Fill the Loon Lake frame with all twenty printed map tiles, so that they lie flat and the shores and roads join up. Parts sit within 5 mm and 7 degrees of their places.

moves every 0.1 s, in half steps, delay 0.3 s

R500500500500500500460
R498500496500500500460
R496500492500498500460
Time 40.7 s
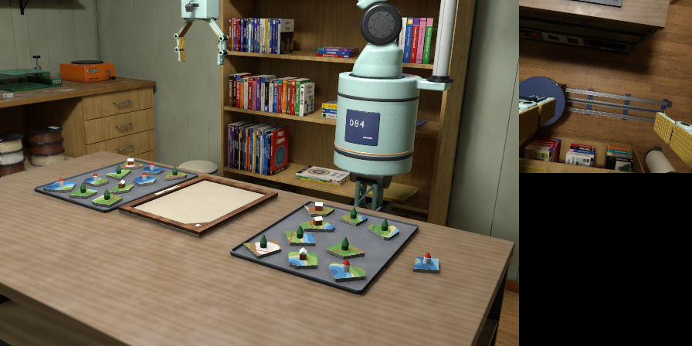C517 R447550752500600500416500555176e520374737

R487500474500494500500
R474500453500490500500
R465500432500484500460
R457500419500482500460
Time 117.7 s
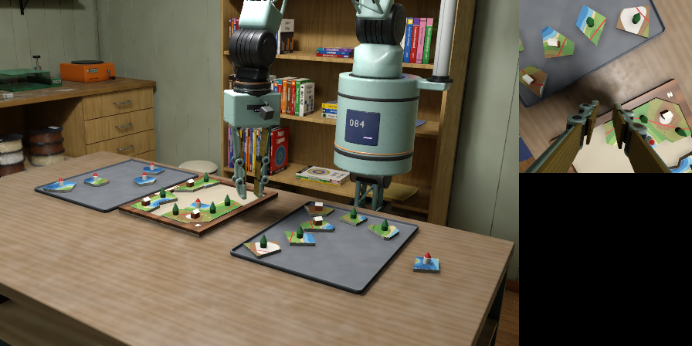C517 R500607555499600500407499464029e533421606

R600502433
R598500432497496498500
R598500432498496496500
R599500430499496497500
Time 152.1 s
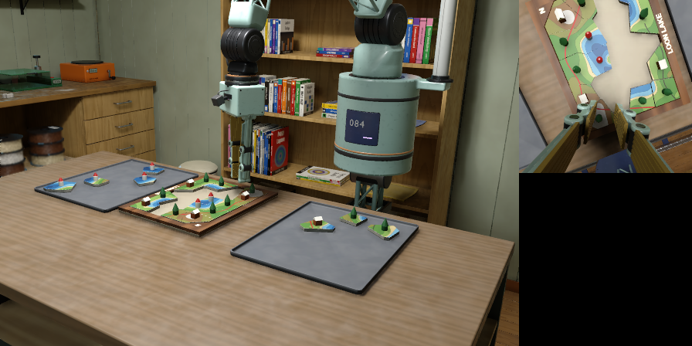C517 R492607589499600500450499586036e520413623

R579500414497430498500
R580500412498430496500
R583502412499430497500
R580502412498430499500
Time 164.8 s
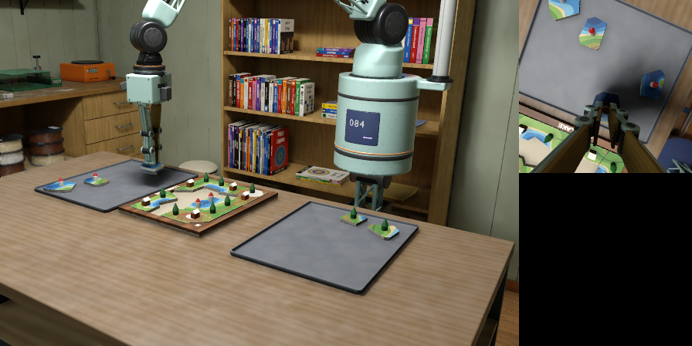C517 R425604617499600500524500597012e487425652

R539500479501416498500
R541500480501418498500
R542500478500418500500
R539500479498416499500
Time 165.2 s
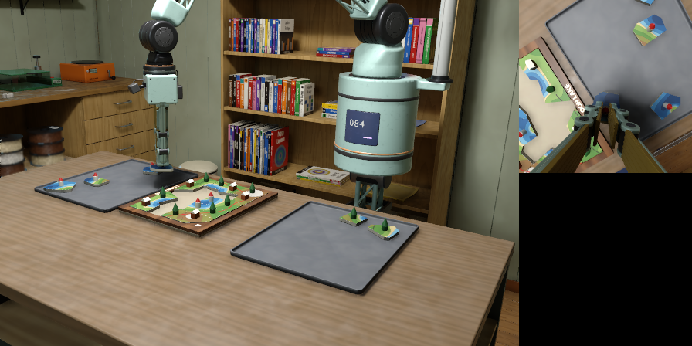C517 R434604612500600500463500593012e491423648

R540500477499416497500
R539500479501418498500
R541500480501416498500
R541498480498416499500
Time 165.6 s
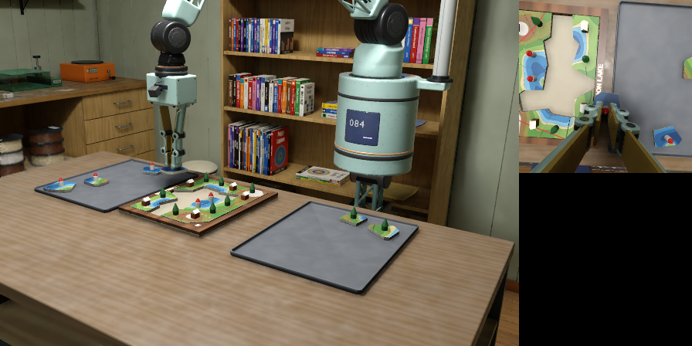C517 R442604608499600500416500554012e495420644

R539498479498416499500
R539500479499418497500
R542502478501418498500
R539502479500416500500
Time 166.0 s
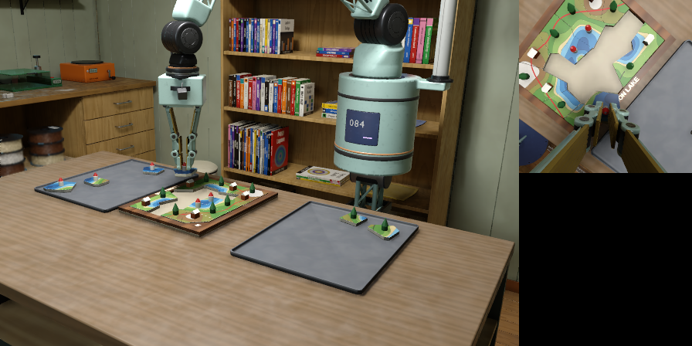C517 R451604603499600500400499496012e500418640

R539508479498418499500
R538518480498424499500
R529530483499440497500
R520532489500458500500
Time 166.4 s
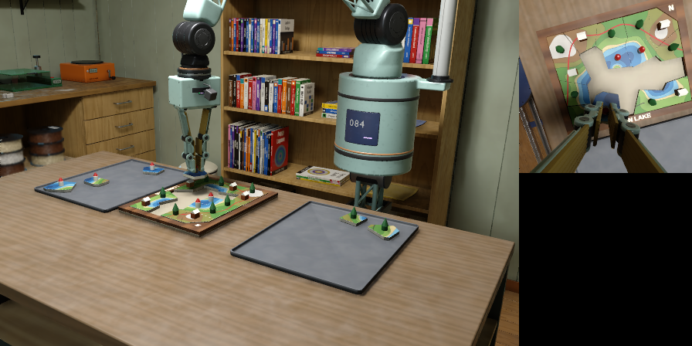C517 R459604599499600500421500439012e504417636

R509532494498478499500
R504522498498492499500
R501510503
R502504501500500500500
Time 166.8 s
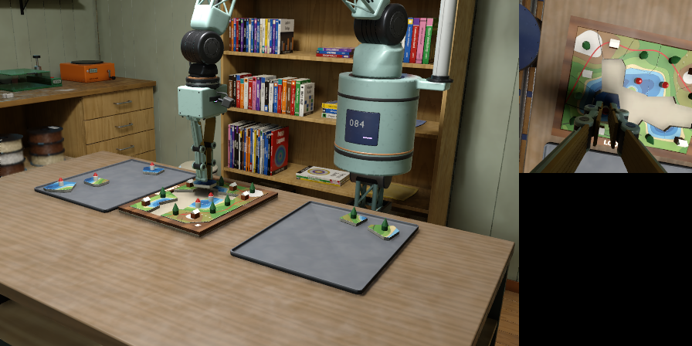C517 R465610595500600500451500413012e505420631

R500500500
hold
hold
R500502500
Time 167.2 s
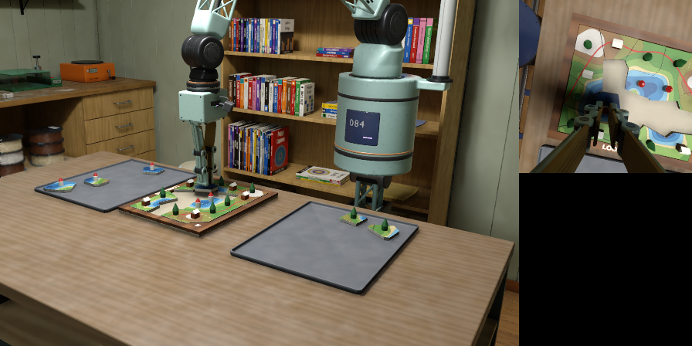C517 R465613596501600500453500412012e504422630

R500506500
R500512500500498500500
R500514500
R499514502
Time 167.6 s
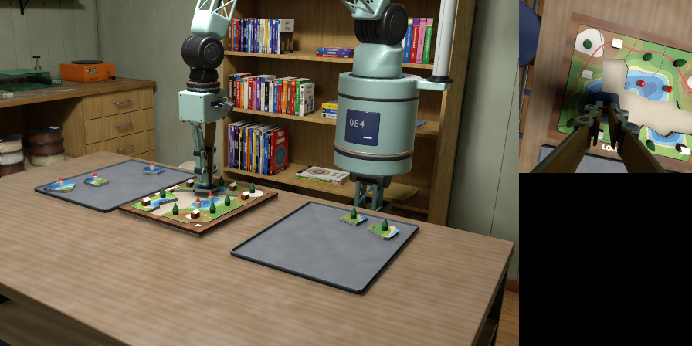C517 R465613595500600500452500412012e504422630

R499510502
R499506502499500502500
hold
hold
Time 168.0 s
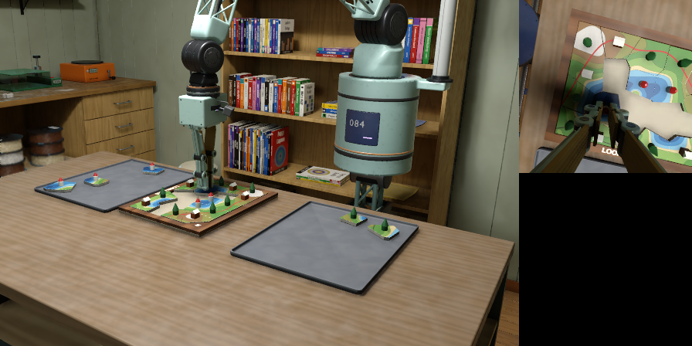C517 R465616596501600500453500412012e503424629

R502502501500500500514
hold
hold
R500502500
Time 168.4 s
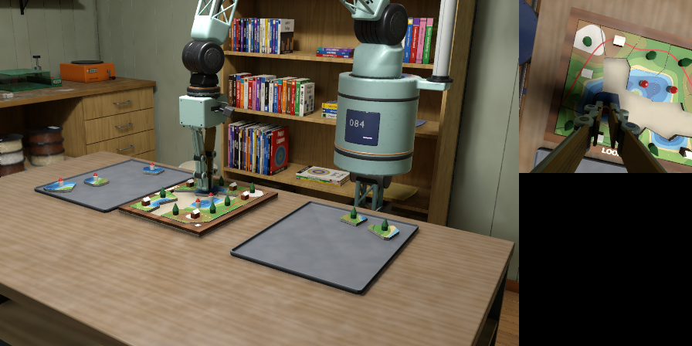C517 R465616596500600500453500412012e503425629

hold
hold
hold
hold
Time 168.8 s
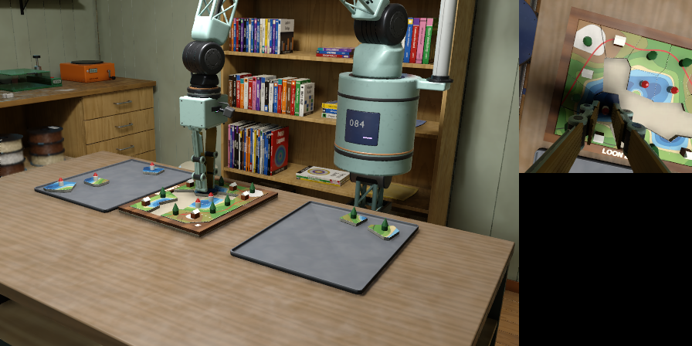C517 R465616596500600499453499412027e503425629

R500488500
R499474502500500500503
R495460507
R488458514
R471470531501502498500
R452484552501504498500
R434496571501504498500
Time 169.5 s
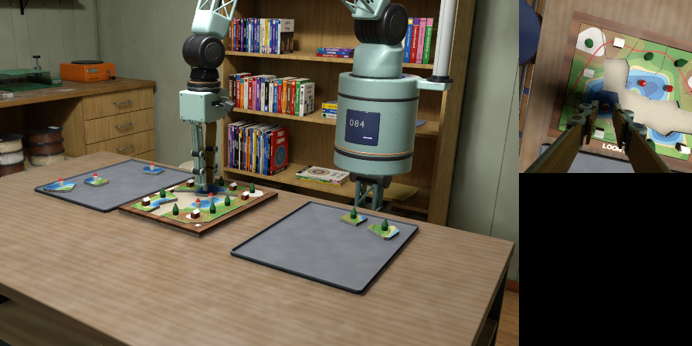C517 R465611596500600499453499412030e505421631

R425500580500504500500
R422500585502504501500
R421502586502504501500
R424500586502504501500
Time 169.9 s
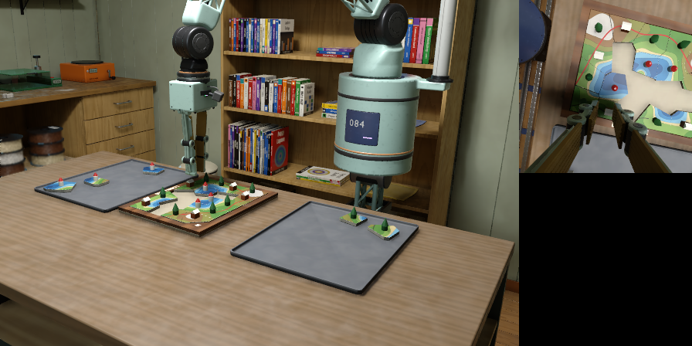C517 R456607606500600500451500413030e500418640

R424500586502504501500
R422500585502504504500
R423504583502504504500
R431506574501504503500
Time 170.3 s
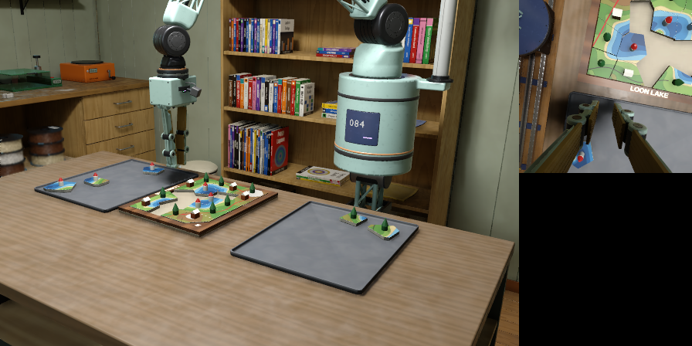C517 R439607624501600499449500414030e489420654

R441508564502504501500
R462506541
R481504521
R494502505
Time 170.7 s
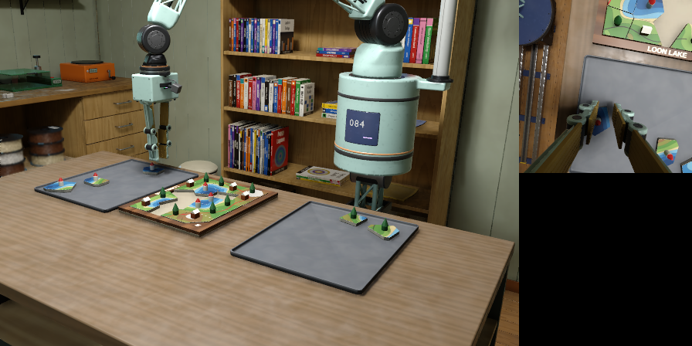C517 R423608642501600499447500415030e481423667

hold
hold
R500506500
R500516500502502501500
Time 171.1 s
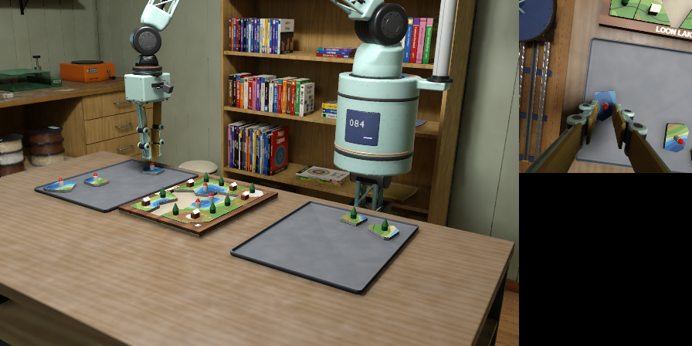C517 R418609648501600499446500416030e478425671

R500530500
R501540498
R500536500
R500522500
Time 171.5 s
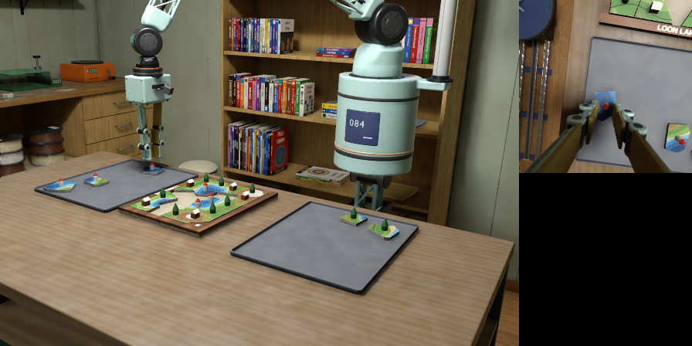C517 R418610648500600500445500416030e477426670

hold
R500502500
hold
R500500500500500500470
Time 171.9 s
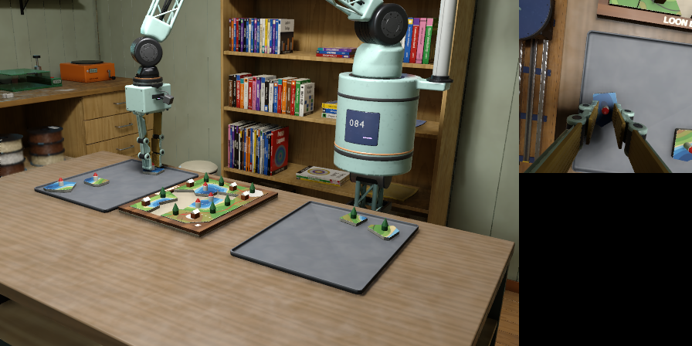C517 R418617648500600500445501416030e475431669

hold
hold
hold
hold
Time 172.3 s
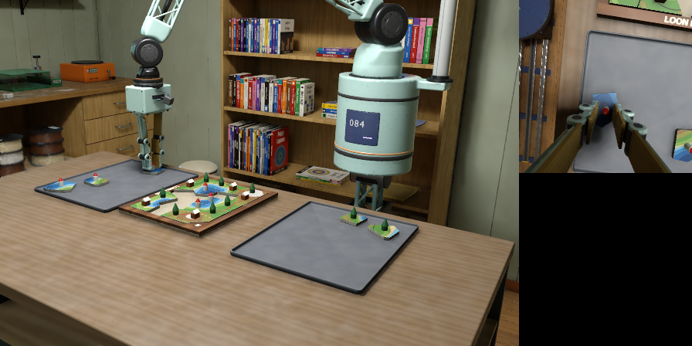C517 R418617648500600500445500416028e475431669

hold
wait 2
R503488495500504500500
R510472485500512500500
R525454464500530500500
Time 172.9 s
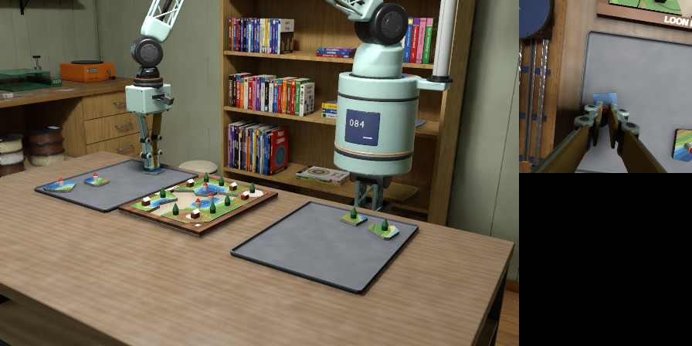C517 R418617648500600500445500416012e475431669

R537446443500546500500
R547452425501560498500
R554464418501566498500
R555482417499568497500
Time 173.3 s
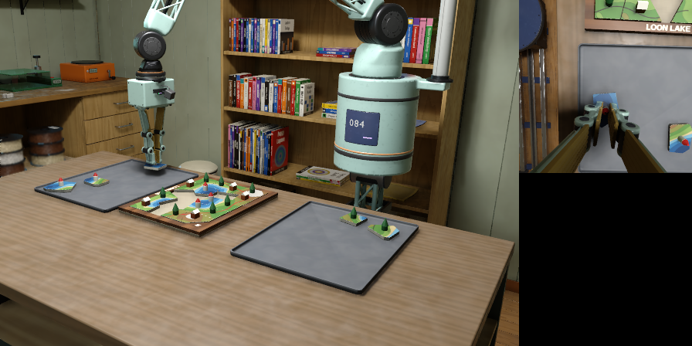C517 R421611643499600500433499426012e478427667

R555492417498568499500
R554500416498568499500
R555500417498570499500
R555500417497570498500
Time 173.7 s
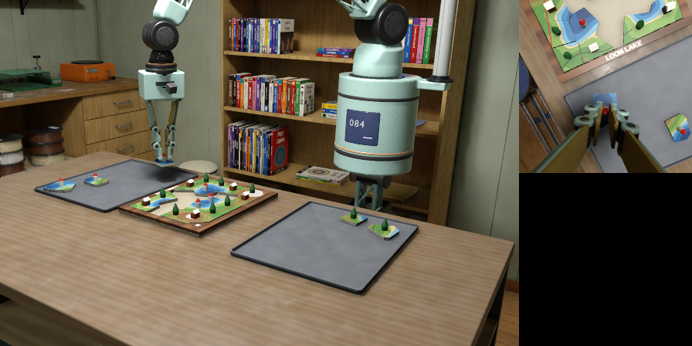C517 R433604626499600501406500466012e488420656

R556500415497570498500
R556500415497568498500
R555500417498568499500
R554500418498568499500
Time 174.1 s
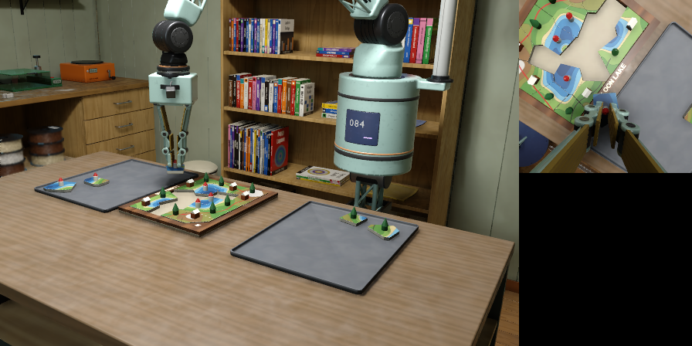C517 R444604608499600501401499516012e496420644

R549510422498564499500
R542518432497556501500
R529528454497536501500
R516534477497518498500
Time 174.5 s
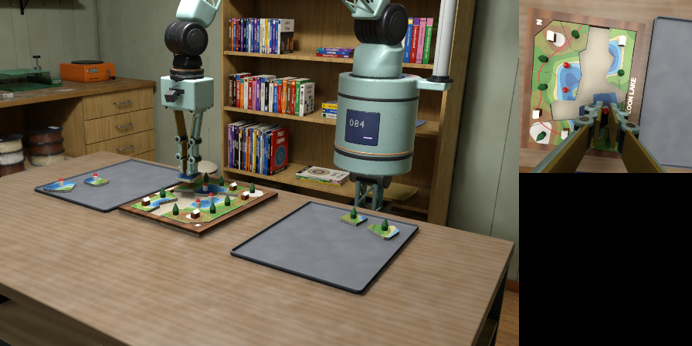C517 R456604590500600501422499562012e504420633

R505534493497508498500
R500524500
R500512500
R500504500
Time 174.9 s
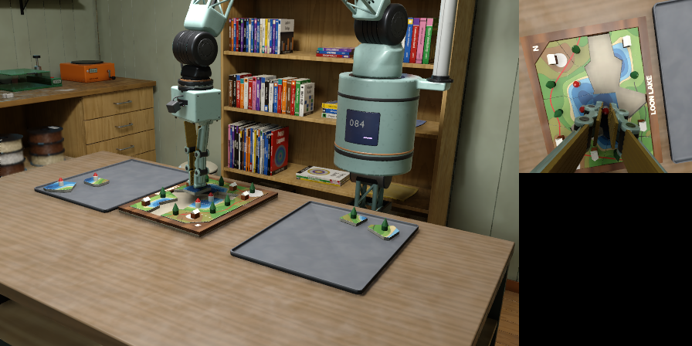C517 R461610581500600501438499579012e507425624

hold
hold
R500502500
R500506500
R500510500
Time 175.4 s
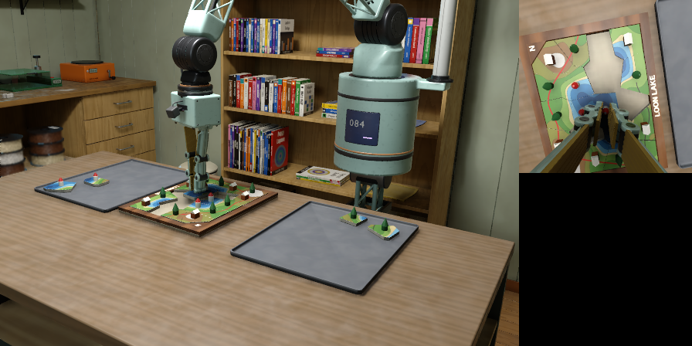C517 R461613582500600500439500579012e506427624

R500512500
R500512500
R503512499
hold
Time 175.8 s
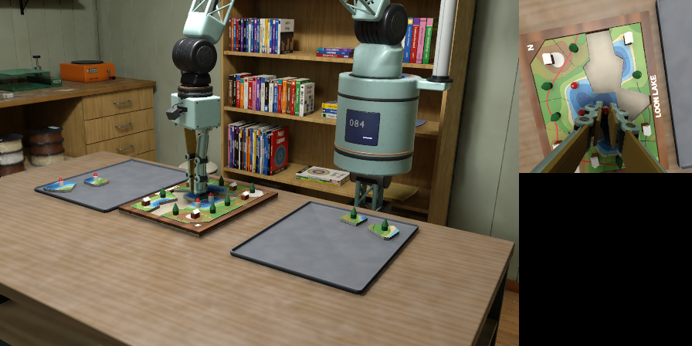C517 R461614582500600500439500579012e505428623

hold
R500502500
hold
R500502500500500500514
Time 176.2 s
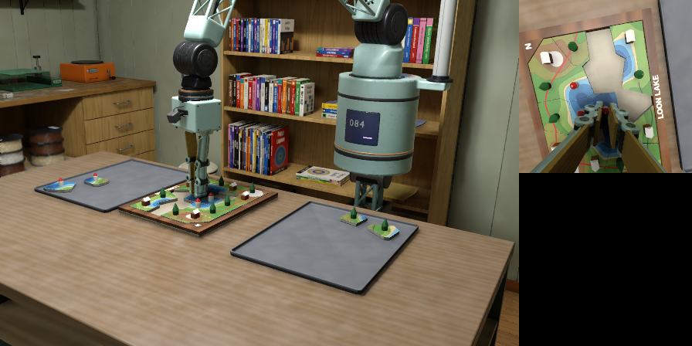C517 R462616581500600500439500579012e505430623

hold
hold
hold
hold
hold
